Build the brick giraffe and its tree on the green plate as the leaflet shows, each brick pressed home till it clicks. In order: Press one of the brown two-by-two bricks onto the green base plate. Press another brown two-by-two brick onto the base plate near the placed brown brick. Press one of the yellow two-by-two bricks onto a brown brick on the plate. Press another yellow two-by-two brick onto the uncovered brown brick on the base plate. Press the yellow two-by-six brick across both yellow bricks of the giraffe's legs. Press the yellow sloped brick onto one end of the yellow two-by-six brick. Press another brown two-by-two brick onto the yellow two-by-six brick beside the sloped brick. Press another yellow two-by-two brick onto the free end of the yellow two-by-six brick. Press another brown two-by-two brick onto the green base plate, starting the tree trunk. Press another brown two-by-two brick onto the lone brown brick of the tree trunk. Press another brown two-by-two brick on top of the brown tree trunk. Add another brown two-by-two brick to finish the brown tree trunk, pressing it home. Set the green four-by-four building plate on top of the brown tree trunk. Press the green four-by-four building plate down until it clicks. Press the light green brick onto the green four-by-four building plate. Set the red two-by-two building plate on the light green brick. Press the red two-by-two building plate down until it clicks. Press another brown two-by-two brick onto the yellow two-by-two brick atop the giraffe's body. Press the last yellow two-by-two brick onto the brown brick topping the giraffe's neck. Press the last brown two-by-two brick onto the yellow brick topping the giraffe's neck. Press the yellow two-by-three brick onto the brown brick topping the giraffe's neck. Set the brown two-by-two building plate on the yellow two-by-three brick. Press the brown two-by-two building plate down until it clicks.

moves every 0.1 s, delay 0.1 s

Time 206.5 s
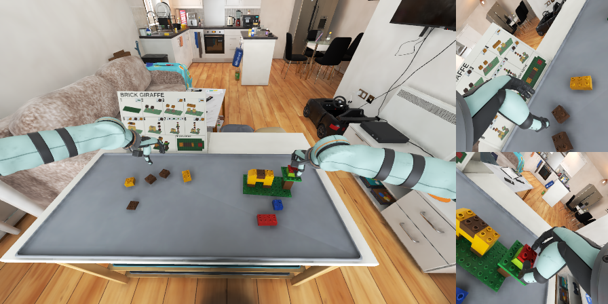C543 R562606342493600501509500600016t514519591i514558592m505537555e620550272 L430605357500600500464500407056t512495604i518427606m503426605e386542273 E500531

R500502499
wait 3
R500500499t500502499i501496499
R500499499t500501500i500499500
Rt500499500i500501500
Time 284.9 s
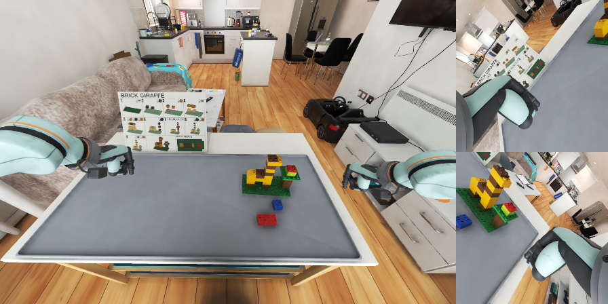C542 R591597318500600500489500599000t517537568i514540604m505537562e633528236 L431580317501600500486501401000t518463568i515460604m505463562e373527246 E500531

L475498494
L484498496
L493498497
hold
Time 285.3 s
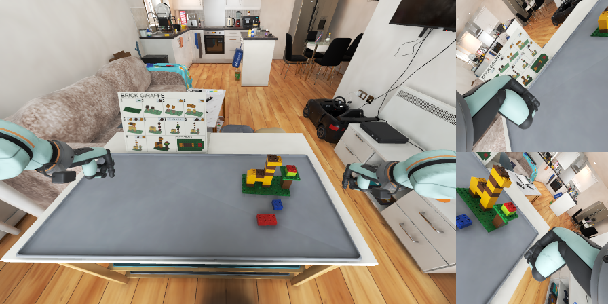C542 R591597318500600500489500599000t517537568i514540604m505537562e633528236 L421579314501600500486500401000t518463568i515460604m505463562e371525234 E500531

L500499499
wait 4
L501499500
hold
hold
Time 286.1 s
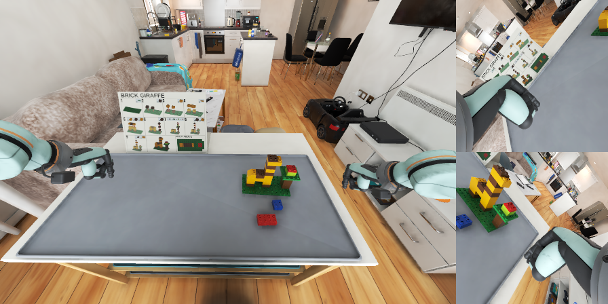C542 R591597318500600500489500599000t517537568i514540604m505537562e633528236 L421580314501600500486500401000t518463568i515460604m505463562e371525234 E500531

hold
Lt500500501i499497501
Lt499502515i499485504m500499510
Lt497516532i500468504m499489529
Lt496536534i501459499m498463540
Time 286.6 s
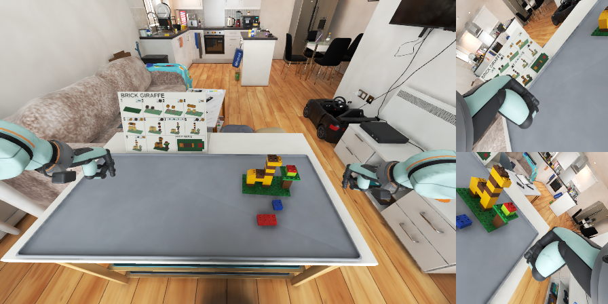C542 R591597318500600500489500599000t517537568i514540604m505537562e633528236 L421580314501600500486500401000t517463576i514451607m505464568e371525234 E500531

Lt496544522i504465497m499451532
Lm500463515
Lt499517499m500479502
Lt500507498m500490499
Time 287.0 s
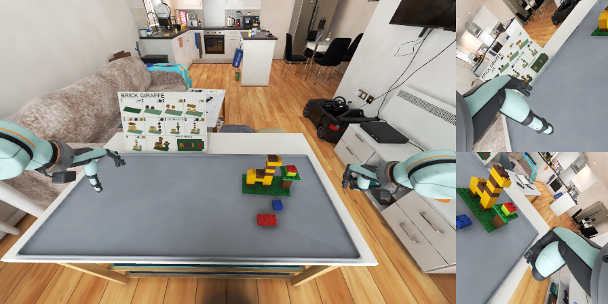C542 R591597318500600500489500599000t517537568i514540604m505537562e633528236 L421580314501600500486500401078t513506605i517412604m504419606e371525234 E500531

hold
hold
Rt500500501i500501501
Rt500499511i499511503m500500507 Lm500499500
Rt498488529i500528504m499506523
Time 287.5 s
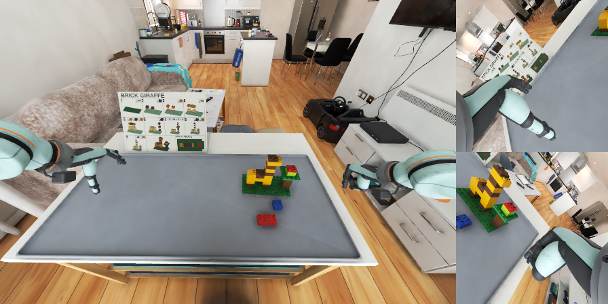C542 R591597318500600500489500599000t517537568i514541605m505537562e633528236 L421580314501600500486500401081t513510603i517411604m503411605e371525234 E500531

Rt496465535i501538501m498528538
Rt496455525i503534498m498548535
Rt498465510i504524496m499541521
Rt499481499m500530505
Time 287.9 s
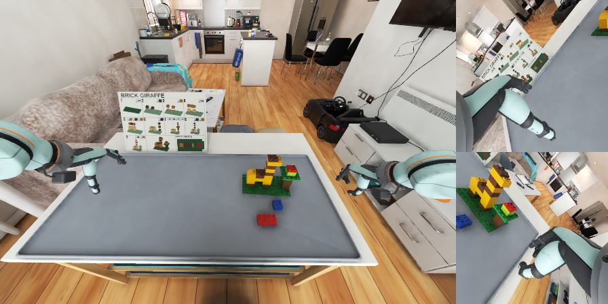C542 R591597318500600500489500599045t514510605i515577607m503559600e633528236 L421580314501600500486500401081t513510603i517411604m503410605e371525234 E500531

Rt499492498
hold
Rm500503499
Rt500499500
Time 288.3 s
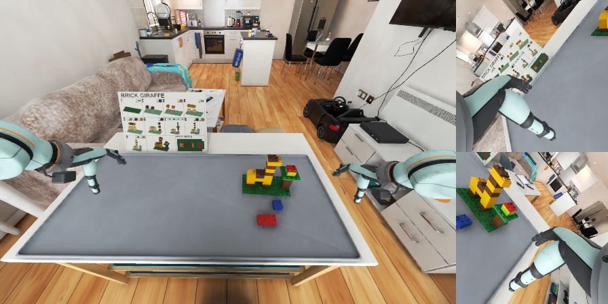C542 R591597318500600500489500599080t513490603i518589604m503588606e633528236 L421580314501600500486500401081t513510603i517411604m503410605e371525234 E500531

hold
hold
hold
hold
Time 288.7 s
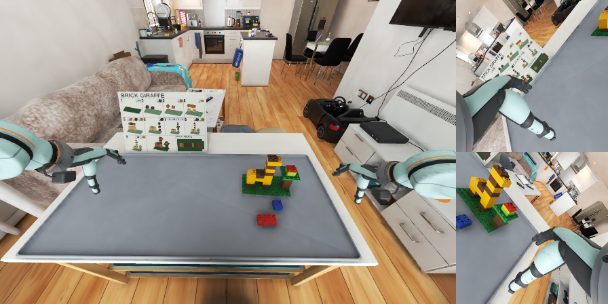C542 R591597318500600500489500599080t513489603i518589604m503590605e633528236 L421580314501600500486500401081t513510603i517411604m503410605e371525234 E500531

hold
hold
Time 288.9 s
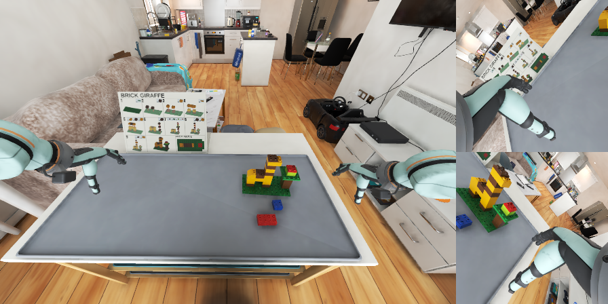C542 R591597318500600500489500599080t513489603i518589604m503590605e633528236 L421580314501600500486500401081t513510603i517411604m503410605e371525234 E500531

hold
hold
hold
hold
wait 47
done
